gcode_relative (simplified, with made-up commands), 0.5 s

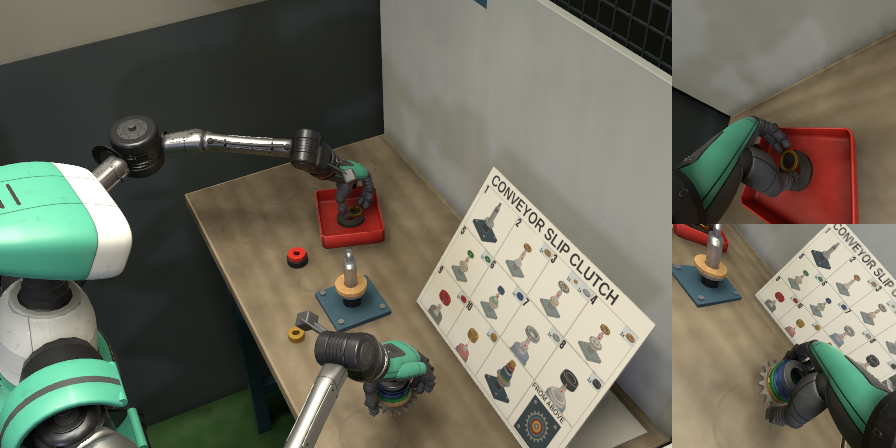R 543 -248 72, 0 0 -100, 94 34 0, 69, tips 14 5 124, 21 90 125, 3 90 126, -13 83 121, -28 86 109. L 711 261 27, -1 0 -100, -94 -34 1, 34, tips 15 -22 124, 24 -72 125, 6 -71 125, -10 -40 66, -21 -39 59. Base. Camera 179 -1015 1117, 28 72 -63, 91 -40 -6

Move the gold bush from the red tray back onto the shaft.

T1 G91 G1 X0.0 Y0.0 Z0.0 A0.0 B0.0 C0.0 S54.7
T2 G91 G1 X0.1 Y1.0 Z-4.7 A-0.1 B0.3 C0.0 S38.0
T2 M100 (thumb) -0.7 1.2 0.3
T2 M100 (middle) 0.0 -1.2 0.0
